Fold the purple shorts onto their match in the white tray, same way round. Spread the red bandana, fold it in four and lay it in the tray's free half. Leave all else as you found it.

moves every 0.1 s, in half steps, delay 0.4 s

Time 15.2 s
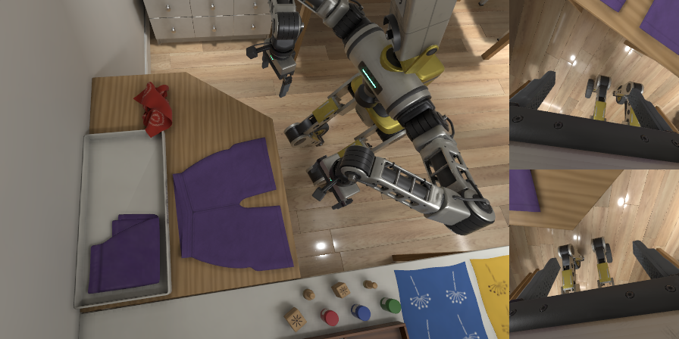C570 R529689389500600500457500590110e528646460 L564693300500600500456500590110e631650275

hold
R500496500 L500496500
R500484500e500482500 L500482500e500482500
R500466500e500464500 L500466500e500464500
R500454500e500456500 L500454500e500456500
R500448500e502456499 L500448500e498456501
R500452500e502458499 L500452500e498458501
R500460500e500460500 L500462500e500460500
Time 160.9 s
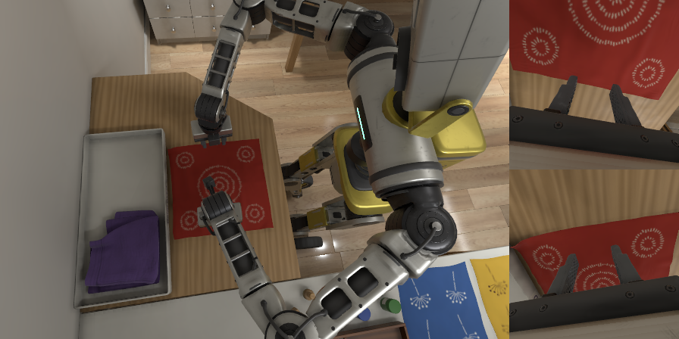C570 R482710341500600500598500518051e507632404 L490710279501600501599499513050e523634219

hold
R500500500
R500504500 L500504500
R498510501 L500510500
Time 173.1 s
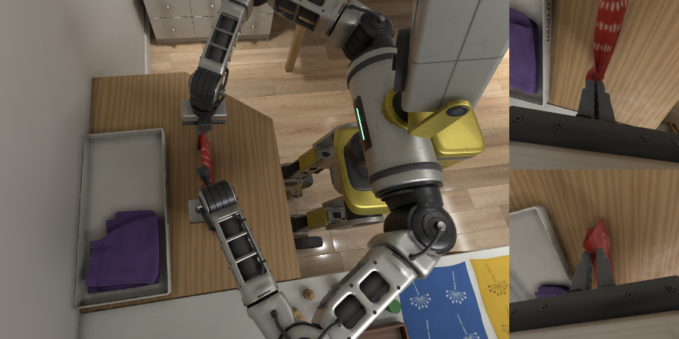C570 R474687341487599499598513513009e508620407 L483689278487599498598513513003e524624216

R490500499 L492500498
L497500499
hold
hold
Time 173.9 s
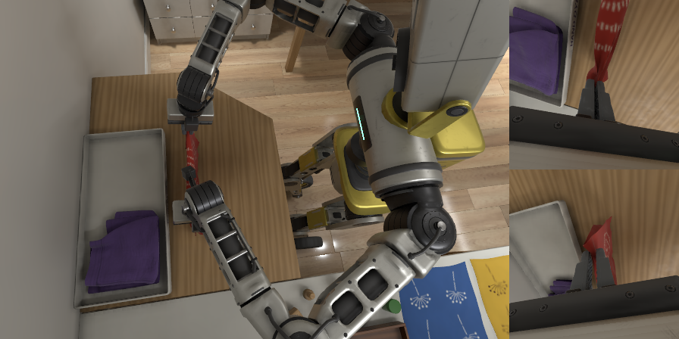C570 R464685339479598498597521513009e507620405 L472687277480598497597521512003e522623218

hold
hold
hold
hold
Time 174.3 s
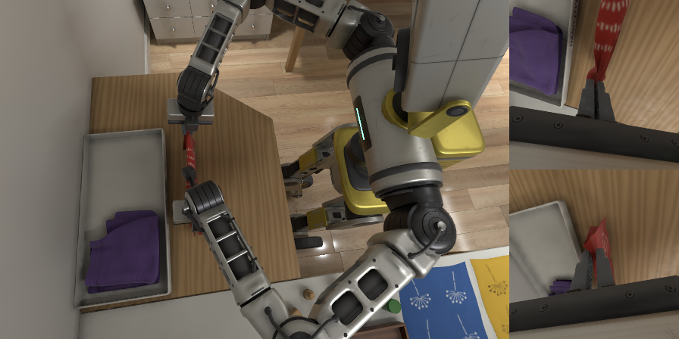C570 R464685339479598498597521513009e507620405 L472687277480598497597521512003e522624218

hold
hold
hold
hold
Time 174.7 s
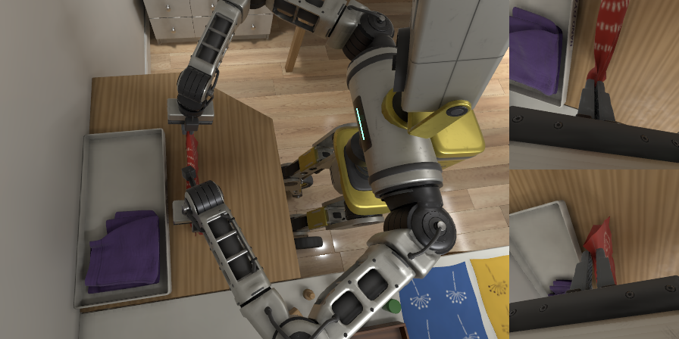C570 R464685339479598498597521513009e507620405 L472687277480598497597521512003e522624218

hold
hold
hold
R500506500 L500506500499500503500
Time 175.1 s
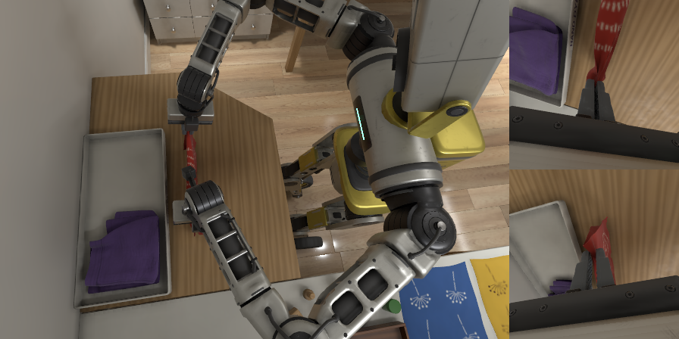C570 R464685339479598498597521513009e507620405 L472687277480598497597521512003e522624218

R502514499499500503500 L500514500
R502522499499500506500e500500500 L503522501499500506500
R504524500500500507500e501502502 L503526501500500507500
R508522502500500507500 L507524500500500507500e501506494
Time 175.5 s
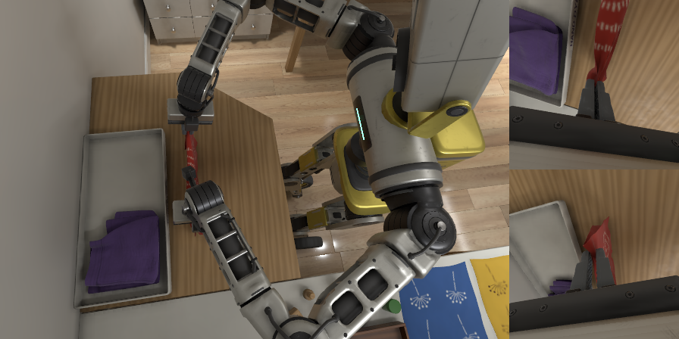C570 R464685339479598498597521513009e507620405 L472687277479598497597521512003e522624218

R509522504500500507500 L510520501500500507500
R514518503498500508500 L513516501498500508500
R520518502497500507500 L518518503500500507500
R523516502499500506500 L523516502500500507500
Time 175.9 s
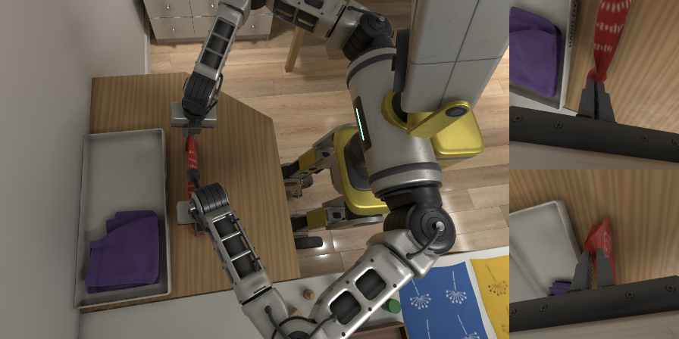C570 R465690339475597497596525513009e507620405 L473692277475597497596525512003e523626218

R524514504500500507500 L524514504500500507500
R524514504500500507500 L524514504500500507500
R521516503500500507500 L523516502499500506500
R521518503500500507500 L520518502497500507500
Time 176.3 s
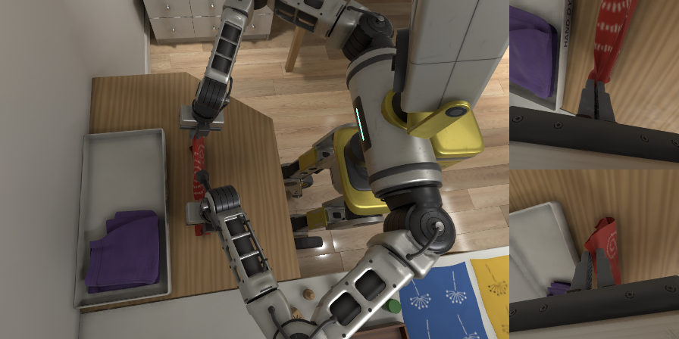C570 R468694340470595496595530512009e508622407 L476696277470595496595530512003e524627217

R521518503499500506500 L518518503497500507500
R518518503499500506500 L518516503500500507500
R518518503500500507500 L520518502500500507500
R520518502500500507500 L520518502500500507500
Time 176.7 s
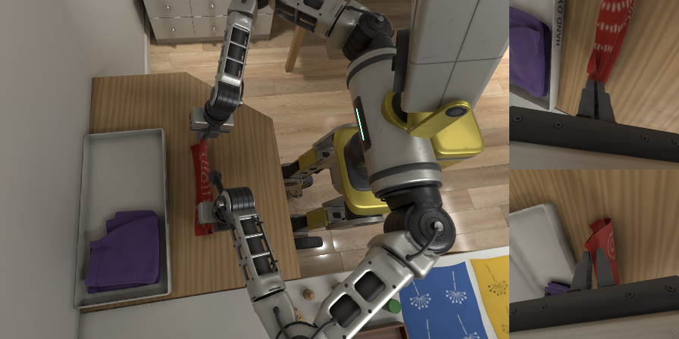C570 R473697340465594496593535512009e509624409 L481699278465594496593535512003e525629215

R521518503499500506500 L518518503500500507500
R519518504499500506500 L518518503499500506500
R518518503500500507500 L518518503499500506500
R518518503500500507500 L518518503500500507500
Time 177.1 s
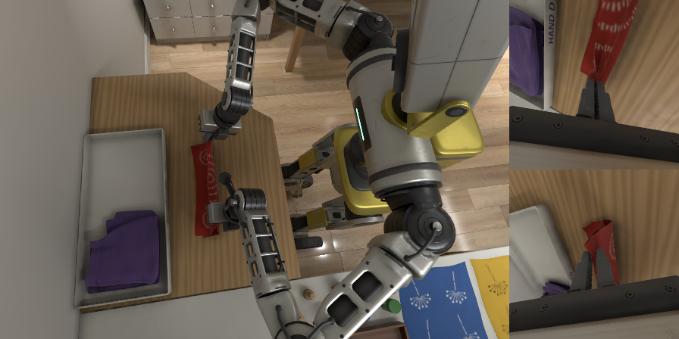C570 R478701341460592495591540512009e510627411 L485703278460592495591540512003e526632215

R520518502499500506500 L518518503498500508500
R518518503499500506500 L520518502498500508500
R518518503500500507500 L518518503500500507500
R518518503498500508500 L518516503499500506500
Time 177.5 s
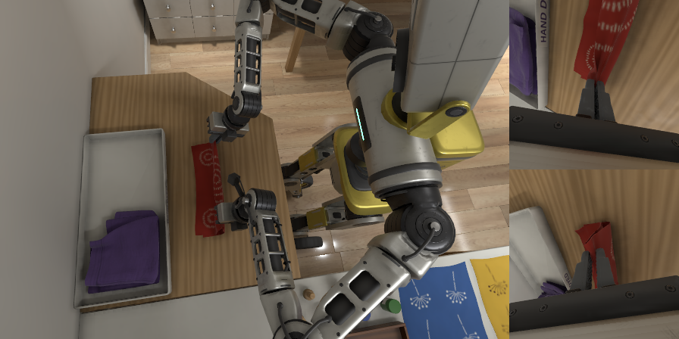C570 R482705342456590495589544512009e511630412 L489707279456590495589544511003e526635215

R520518502498500508500 L520516502499500506500
R519518504500500507500 L521516503500500507500
R521518503499500506500 L520516502500500507500e501514509
R520518502499500506500 L520516502499500506500
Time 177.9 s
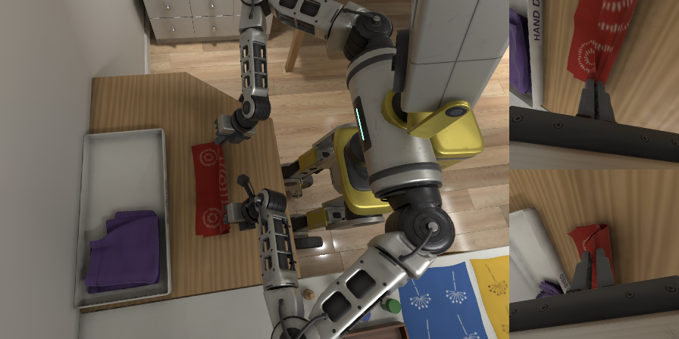C570 R485708342452588494587548512009e511634412 L493710279452587494587549511003e527639215

R519518504500500507500 L521516503499500506500
R521518503500500507500 L521516503500500507500
R522516501499500506500e497510492 L521514503498500508500
R522516498499500506500e479486471 L520516502497500507500
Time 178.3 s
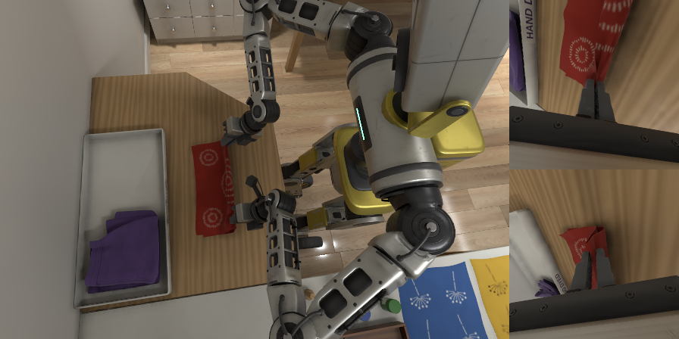C570 R490713343447585493584553511009e512638413 L498714280447585493584553511003e527642216

R521516499499500506500e460456445 L520516502500500507500
R521516496498500504500e447430408 L520514502
R515512502500500504500e450422387 L517510504500500504500
R506508510502502503500e471446417 L513508501499500506500
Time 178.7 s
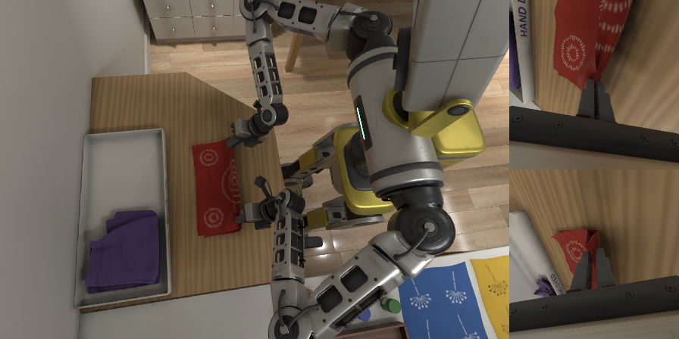C570 R495717343443582493581557511009e513642412 L503718281443582492581558510003e527647217

R504504507501502502500e490480461 L508506502
hold
R502502499
hold
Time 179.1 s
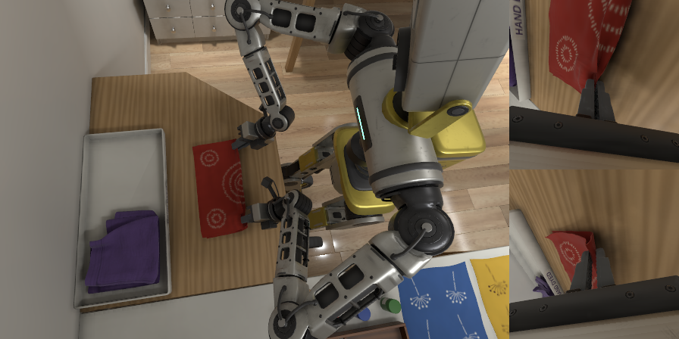C570 R499719343440579492578561511009e503629394 L506721281440579493579561510003e528651219

hold
hold
hold
R500498500500500500507 L502498499500500500513
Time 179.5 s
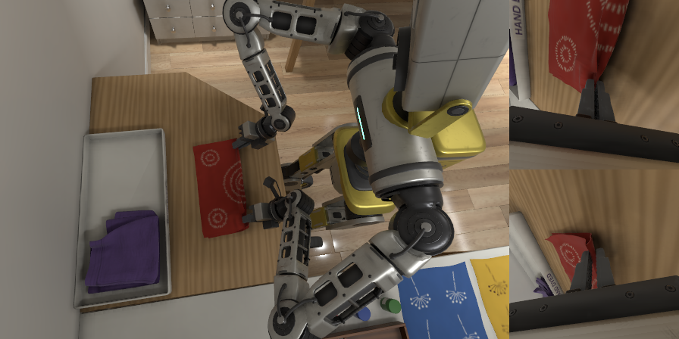C570 R499720344439579492578561510009e502626389 L507721281439579492578562510003e528652219

R501498502500500500517 L502496499500500500523
R503498501 L503496501
R506498501500500500504 L506496501500500500505
R511494502 L513494501501500497500
R517492504501500497500 L518490503500500496500
R519488504501500490500e506494520 L523484502501500490500
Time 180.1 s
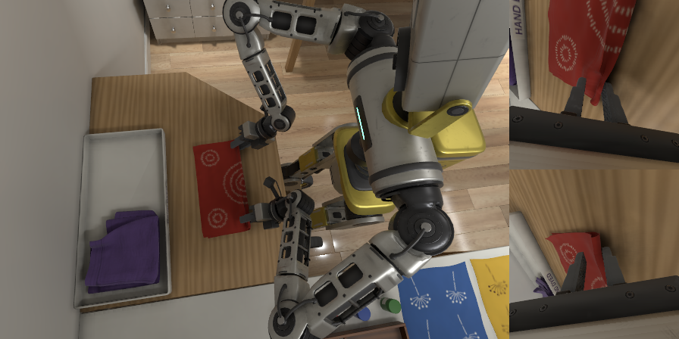C570 R499720344439579492578561511026e502626390 L507721281439579492578561510026e528652219

R524484504501500483506e509490537 L524480504502500485505
R522478505504500476500 L524476504504500476500
R521472503505500471506e515470547 L521474503503500472507
R514466500504500469500e521472555 L514468500504500469500
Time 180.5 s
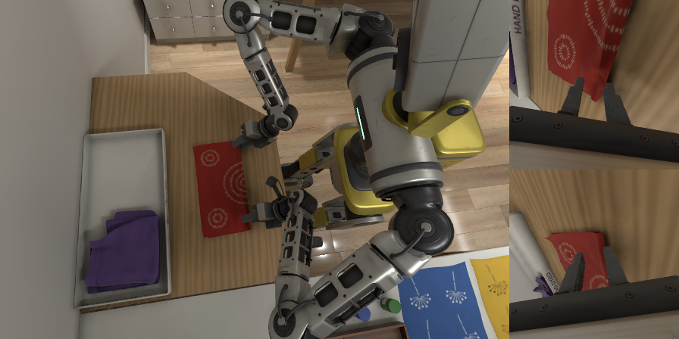C570 R502719344440580493579560511030e502626390 L510719281440580492579560510031e528652219

R510464501503500467504e521468541 L508462502503500467503
R500462500506500468500e518464536 L502460499503500467500
R494462499504500469500e518470529 L497462499504500469500
R497476499502500480500e512486519 L498478501504500481500
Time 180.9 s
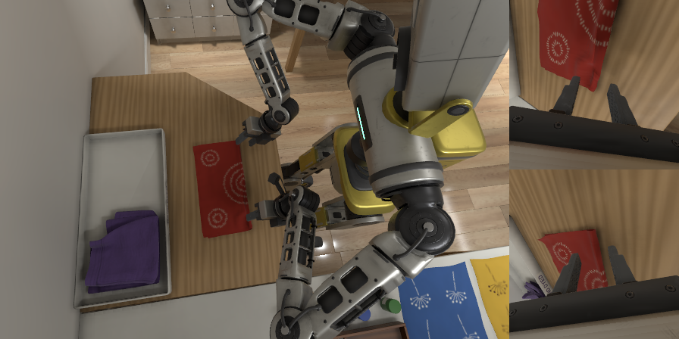C570 R506714345454589495588546512042e504621398 L515714282454589494588546511043e528647217

Re503494505 L498492501
hold
hold
R499500498497506499506 L492498498499506498507
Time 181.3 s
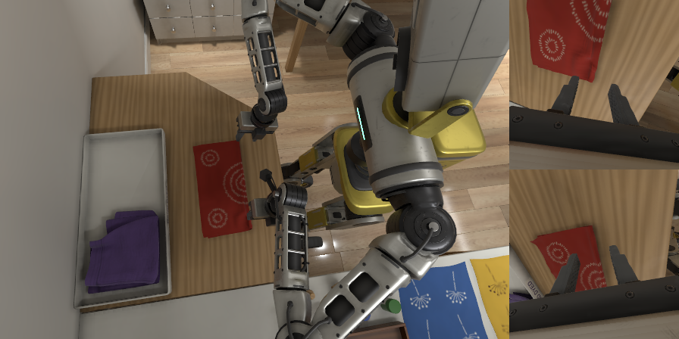C570 R507706345477597497596524513046e508614407 L516706282477597497596524512046e528638213

R499498498496514498500 L483496499501512497500
R498496497496520498500 L471492499504518495500
R497496495495524496500 L463490497506526494500
R497498492493528497500 L460492497504528495500
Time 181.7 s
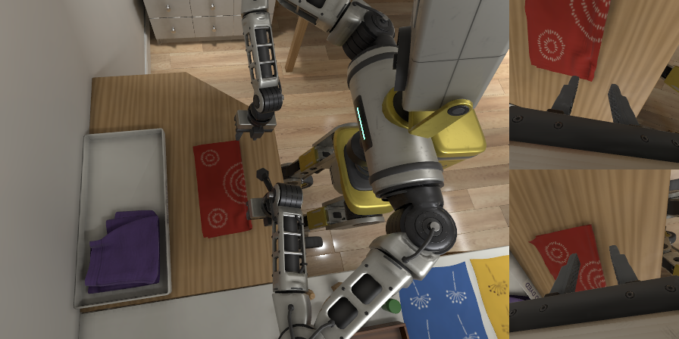C570 R507705345479598498597521513046e509614407 L515705282479598498597521512046e528637213

R496498490493528497500 L462494500503528493500
R496498490492528495500 L462494500505528492500
R498498489492528495500 L464494499505528492500
R497500488493528497500 L467496500504528495500
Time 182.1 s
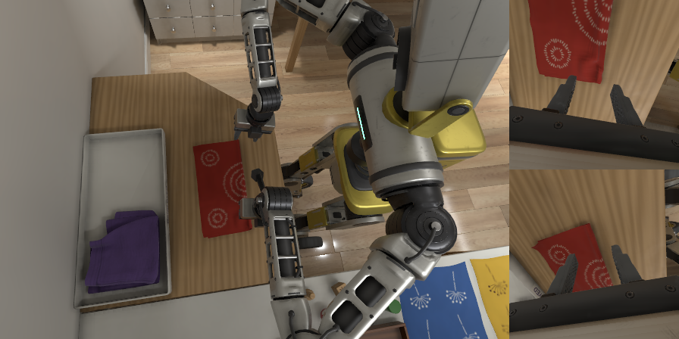C570 R506704344481598497598519499052e509615408 L510703282483598503598517499053e530634211

R496500486495528496500 L469496503504528495500
R499500487494528494500e496502493 L471496502503528493500
R498498485492526495500 L473498503505528492500
R498500485493526497500 L476498503506528494500e490496511
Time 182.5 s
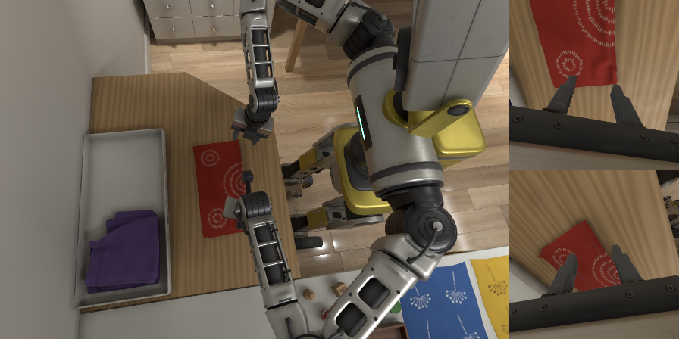C570 R506704342483598496597516479052e509617409 L502702282488599508597513481053e530632210

R498500485493528497500 L478500502504528495500e489494512
R497500483493528500500 L479500504503528493500
R497502483494526502500 L480502506503528493500
R495502482495526503500 L480502510501528494500
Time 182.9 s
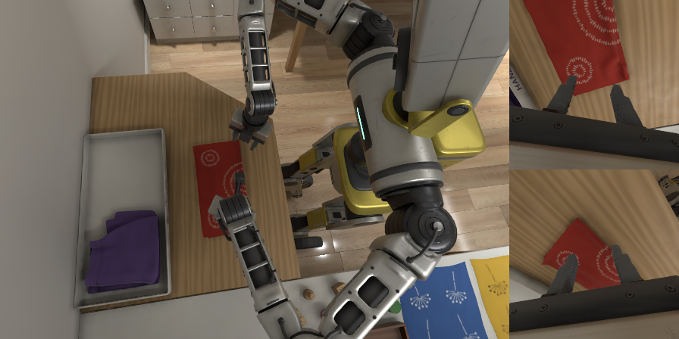C570 R505703339486599494589510456052e508618407 L495701282496599513591509459053e528631212

R496502479495526503500 L480504513500530496500
R496504479495526503500 L480506517501530494500
R498506478495528503500 L481508522501528494500
R497508473495528503500 L482510523501528494500
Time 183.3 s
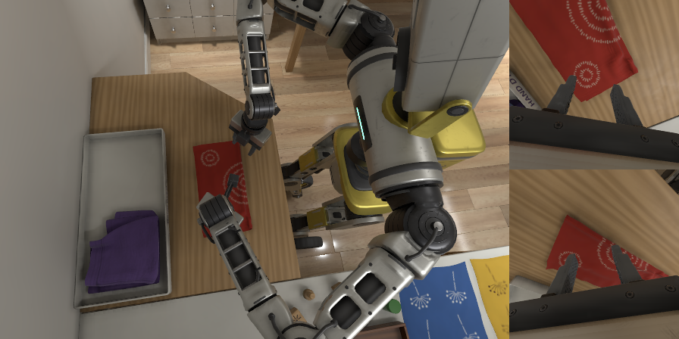C570 R505704335485599492578507438052e507620405 L490701283504599516581506441053e525631215

R497508473495526503500 L481510526501528494500
R496510472495526503500e490514469 L481512531501528494500
R496510472495526503500e490514466 L483514532500528496500
R498512471495526503500e491518468 L484514534500528496500
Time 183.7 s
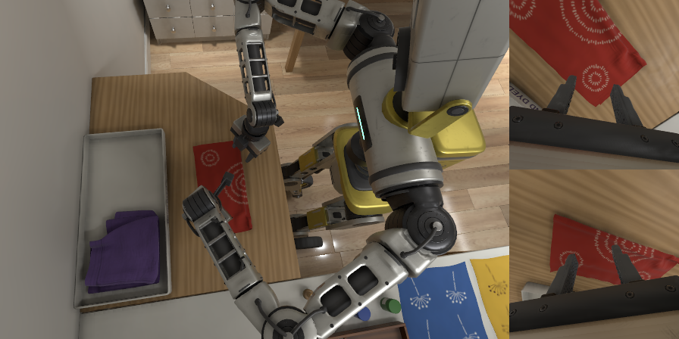C570 R504705331481598492564506423052e505624401 L486702287512598515566503425053e520633222

R499512468495526503500 L484514538501528494500
R498514466495526503500 L485518540501528494500
R498514466495526503500 L485520540501528494500
R500512469495524503500 L489516538502524496500
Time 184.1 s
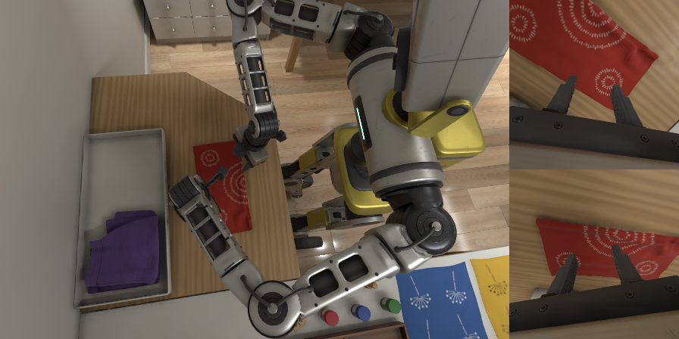C570 R503707324477597493547505412052e503627395 L482705293519597512548501412053e515635232

R500510474498520504500 L493514533501522497500
R499508479497516502500 L494510525501516497500
R498506485497512502500 L495508518501510497500
L496504509500506500500
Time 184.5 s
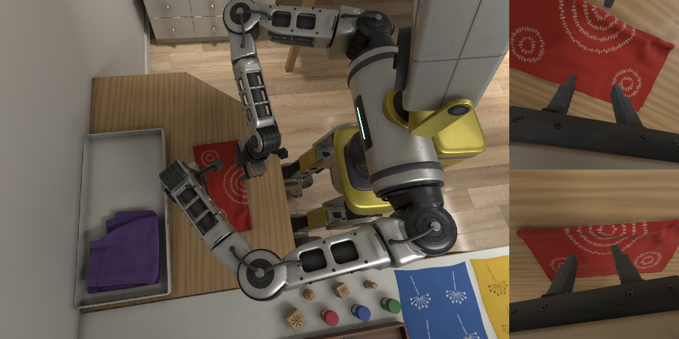C570 R503710317474596494528502404052e501633387 L478709302526596508528500404053e511638246

R501500497 L499502503
hold
hold
R500504500 L500506500
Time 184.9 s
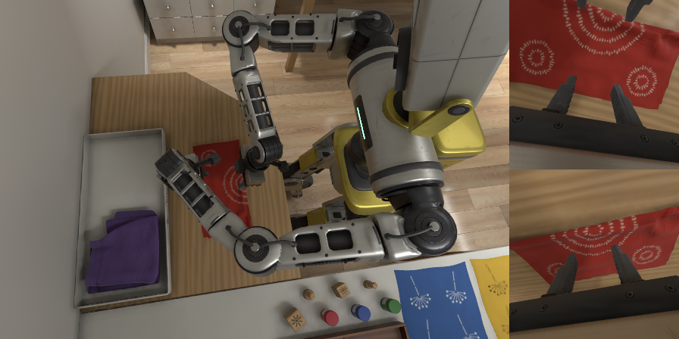C570 R502711313471596496516500401052e501636381 L477711308529595505516500401053e510641255

R500512500 L500512500
R500520500 L498518501
R498522501 L498522501
R498524501 L498524501
